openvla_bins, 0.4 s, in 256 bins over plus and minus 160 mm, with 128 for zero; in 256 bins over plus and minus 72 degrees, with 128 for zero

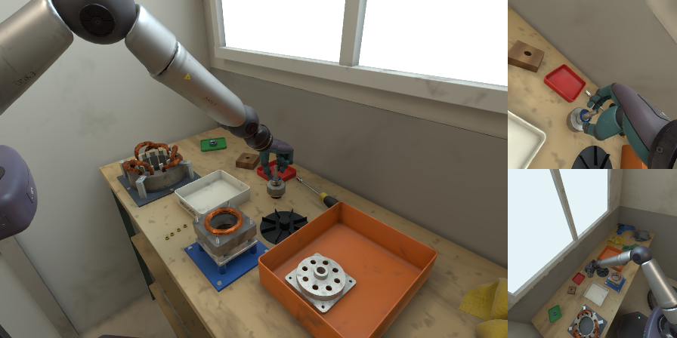R 63 7 849, 10 84 54, 69 -45 57, 30, tips 15 24 124, 23 70 126, 6 69 126, -10 41 66, -21 40 59. Base. Camera 1360, -5 -86 -51

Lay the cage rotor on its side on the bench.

127 107 115 128 128 128 79 128 128 128 128 128 128 128 128 128 128 127 129 128 127 129 128 128 128
